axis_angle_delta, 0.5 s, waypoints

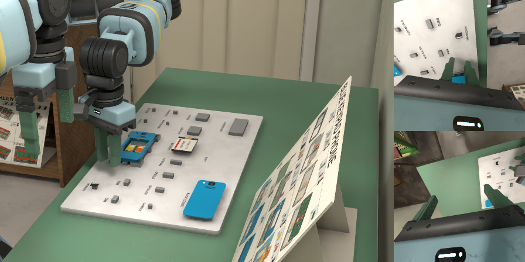R 388 -191 1019, 0 0 -100, 0 100 0, 110. L 389 34 854, 0 0 -100, -91 42 0, 24. Base. Camera 832 -1027 1468, -22 87 -44, 97 25 1

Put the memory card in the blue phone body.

right position: 0.0 0.0 0.0
left position: -0.8 -4.8 -0.8; rotation: 0.00 -0.01 1.00 23.9; gripper: 2.4
base: 0.0 0.0 0.0
